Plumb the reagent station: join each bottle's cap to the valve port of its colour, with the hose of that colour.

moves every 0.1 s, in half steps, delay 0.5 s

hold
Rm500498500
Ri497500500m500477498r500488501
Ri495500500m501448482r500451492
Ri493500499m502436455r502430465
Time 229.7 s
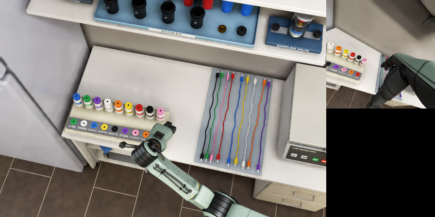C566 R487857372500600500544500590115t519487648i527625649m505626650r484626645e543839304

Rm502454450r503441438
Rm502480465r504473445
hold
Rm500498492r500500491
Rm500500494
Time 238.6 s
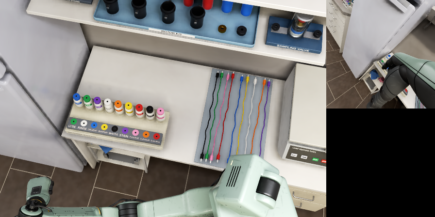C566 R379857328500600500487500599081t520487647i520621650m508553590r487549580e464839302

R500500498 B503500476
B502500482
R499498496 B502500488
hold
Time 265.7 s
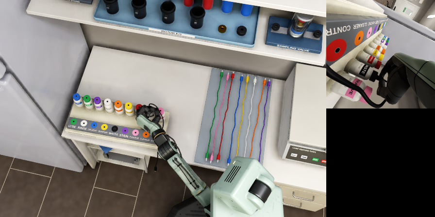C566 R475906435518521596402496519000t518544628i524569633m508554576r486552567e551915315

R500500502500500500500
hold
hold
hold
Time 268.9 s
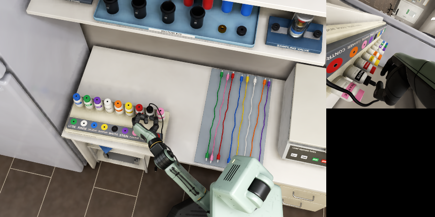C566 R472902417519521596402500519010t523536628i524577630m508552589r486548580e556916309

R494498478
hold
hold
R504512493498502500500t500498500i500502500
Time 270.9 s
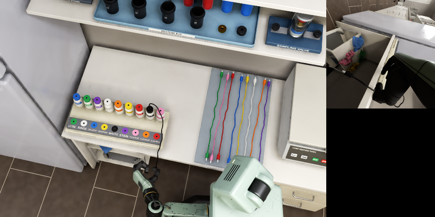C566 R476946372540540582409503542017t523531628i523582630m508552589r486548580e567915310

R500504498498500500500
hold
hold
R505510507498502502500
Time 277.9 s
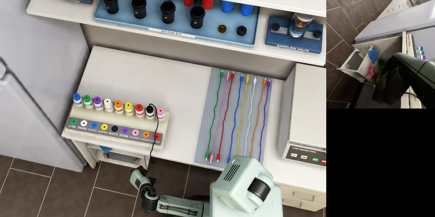C566 R470965366536578552413507549018t523530629i523582630m508552590r486548580e562915309

R500500500
hold
hold
Rt500504500i501497500
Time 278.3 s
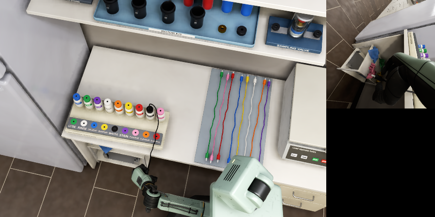C566 R471968368536578552413507549018t523530629i523582630m508552590r486548580e562915309

Rt500505500i501495501
hold
Rt500503500i500495500
Ri500495500
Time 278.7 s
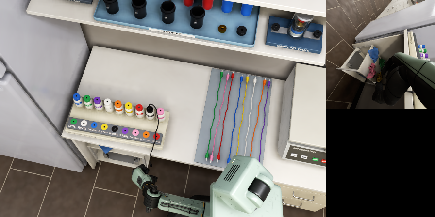C566 R471968368536578552413507549018t523530629i523582630m508552590r486548580e562915309

Ri500495500
Rt500502500i501495500
Rt500503500i501495500
Rt500504500i501495500
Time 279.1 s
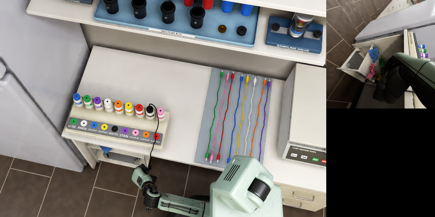C566 R471968368536578552413507549011t523535629i524577631m508552590r486548580e562915309

Ri500495500
Rt499504500i500495500
Rt499504500i500495500
Rt500505500
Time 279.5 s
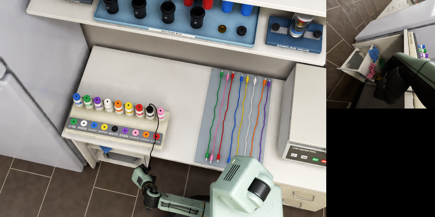C566 R471967368536578552413507549006t523537629i524571631m508552590r486548580e562915309

Rt500505500
Rt500505500
Rt500505499
Rt501502498i501497498m500500499
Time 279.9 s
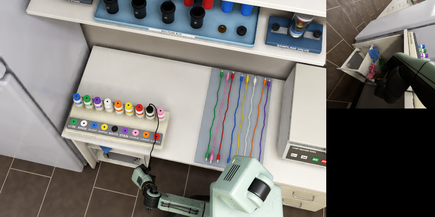C566 R471967368536578552413507549000t522541629i525565631m508552590r486548580e562915309

Rt501505497i501494497m500499496r500500496
Rt501501498i501497498
Rt500502499i500498499m500500496
Rm500500496r500500497
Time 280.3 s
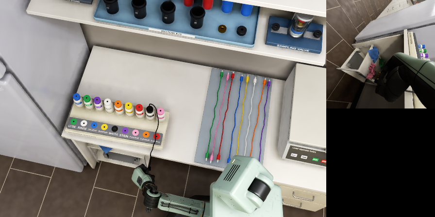C566 R471967368536578552413507549000t522547629i525563631m508552590r486548580e562915309

Rt500502499i500499499r500501497
R498492498m500501498
R497478495t500501499m500501499
R495470493
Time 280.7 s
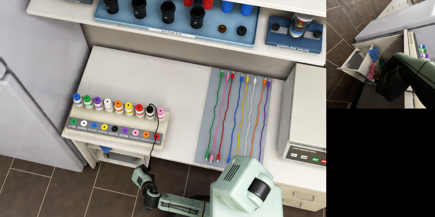C566 R471967368536578552413507549000t522547628i525562631m508552586r486548576e562915309

R495468493
R497474495
hold
hold
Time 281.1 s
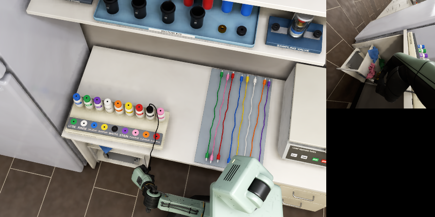C566 R471965368535578552413507549000t522547628i525562630m508553583r486549573e562915309

hold
hold
R495498493t501500500i500501500
R491496486t500493502i499509501m500500503r500500503
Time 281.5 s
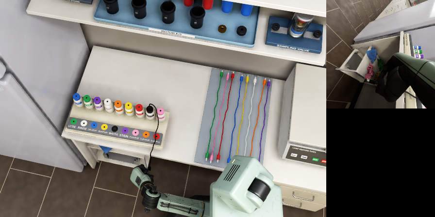C566 R470960367535578552413507549000t522546628i525562630m508553582r486549573e562915309

R489494484t500486500i498517500m499501504r500499506
R491496486502500500500t500484502i498518500m499501504r500499506
R494498491m500500503
Rt500496500m500500502
Rm500499503
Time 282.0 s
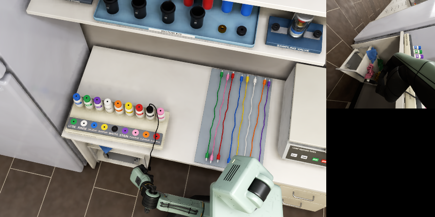C566 R469960366535578552413507549000t522546628i525563630m508553582r486549573e561915309

hold
R502502502
R503510507507498495500
R504520513516498491500
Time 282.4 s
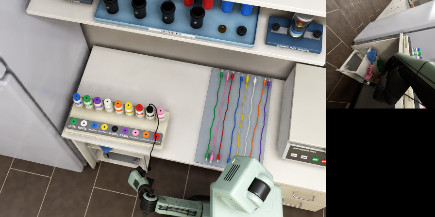C566 R467959363535577553413506549019t522530630i523582631m508553587r486548580e560915310

R506530522527498489500
R509538526531498486500
R509544528534496484500
R508542530534496484500
R511534527527498489500
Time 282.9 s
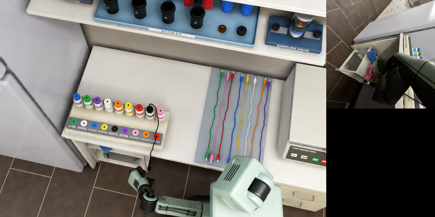C566 R468961365537574556413506549018t522530629i523583631m508553590r486548580e560916310

R511524525516498493500
R511512525507498495500
R514506523502500498500
R511504516
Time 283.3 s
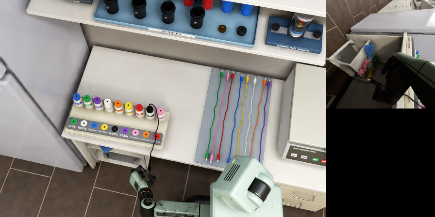C566 R470968371543555572413504548018t522530629i523583631m508553590r486548580e556916310

R508502512
R503500507
hold
hold
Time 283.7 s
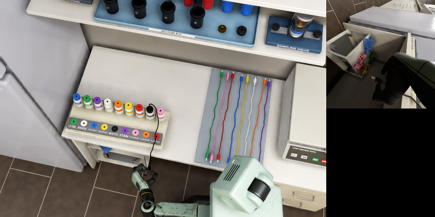C566 R472972377545544578412504548018t522530629i523583631m508553590r486548580e556916310

hold
Rt500504500i500496500
Rt500505500i500495500
Ri500495500
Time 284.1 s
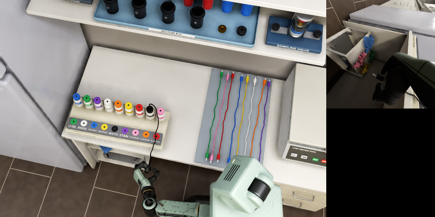C566 R474973379545544578413504548018t522530629i523583631m508553590r486548580e556916310

Ri501495500
Rt500501500i501495500
Rt500501500i501495500
Rt500503500i500495500
Rt500503500i500495500
Rt500504500i500495500
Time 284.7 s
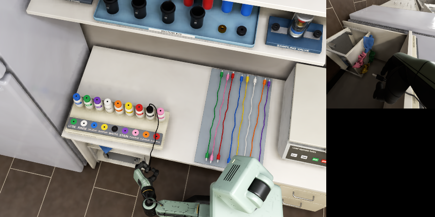C566 R474973379545544578412504548011t522535629i523578631m508553590r486548580e556916310

Rt500499499i500499499
Rt501508495i502491495m500500498r500500498
Rt503518490i504483489m500499496r500500496
Rt503525486i505477485
